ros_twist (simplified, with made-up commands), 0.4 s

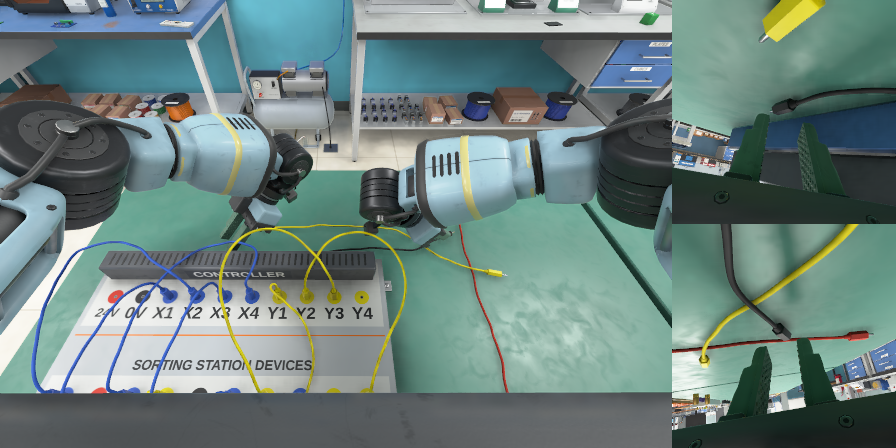R 531 -219 890, 21 -70 -68, 96 28 0, 24. L 502 216 889, -39 62 -68, -84 -54 -1, 27. Base. Head 0 51. Camera 161 0 1364, 63 0 -78, 0 -100 0

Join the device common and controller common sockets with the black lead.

right_twist: {linear: {x: 0.003, y: -0.020, z: -0.021}, angular: {x: 0.00, y: 0.02, z: 0.03}}
right_gripper: {position: 0.024}
left_twist: {linear: {x: -0.015, y: 0.020, z: -0.023}, angular: {x: -0.01, y: 0.00, z: -0.01}}
left_gripper: {position: 0.027}
cmd_vel: {linear: {x: 0.000, y: 0.000}, angular: {z: 0.000}}
head: {pan: 0.00, tilt: 0.00}
